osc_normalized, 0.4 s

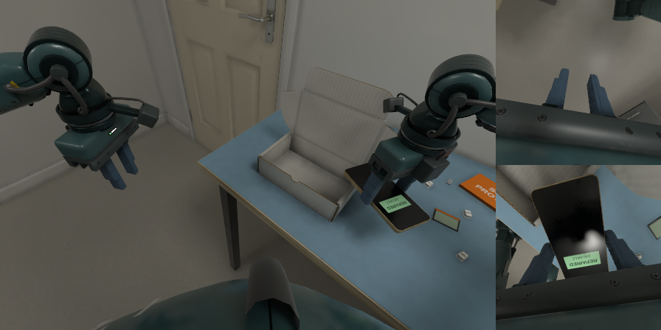R 395 -232 115, 0 1 -100, 41 -91 0, 74. L 377 254 139, -1 1 -100, -99 17 1, 28. Base. Head 4 46. Camera 110 6 461, 69 5 -72, 7 -100 0

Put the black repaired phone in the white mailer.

[0.431, 0.435, -0.042, -0.010, -0.008, 0.607, -0.23, 0.000, 0.000, 0.000, 0.000, 0.000, 0.000, 0.48, 0.000, 0.000, 0.000, 0.000, 0.000]
